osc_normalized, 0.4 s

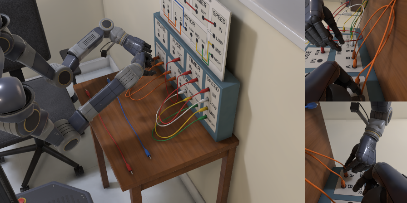R 613 101 118, 79 13 -60, -1 98 21, 11, tips 15 28 125, 16 65 125, 6 44 74, -10 40 66, -21 39 59. L 662 220 74, 76 -13 -64, -1 98 -21, 0, tips 18 -38 125, 18 -52 126, 7 -44 65, -9 -41 57, -21 -41 53. Base. Camera 137 -1064 1120, 27 67 -69, 91 -41 -3

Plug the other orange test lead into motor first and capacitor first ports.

[0.000, 0.000, 0.000, 0.000, 0.000, 0.000, 0.77, 0.000, 0.000, 0.000, 0.000, 0.000, 0.000, 0.000, 0.000, 0.000, 0.000, 0.000, 0.000, 0.000, 0.000, 0.000, 0.007, -0.002, 0.013, -0.004, -0.001, -0.003, 1.00, 0.000, 0.000, 0.000, 0.000, 0.000, 0.000, 0.000, -0.007, -0.009, -0.001, -0.007, -0.006, -0.002, -0.005, -0.011, 0.000, 0.000, 0.000]
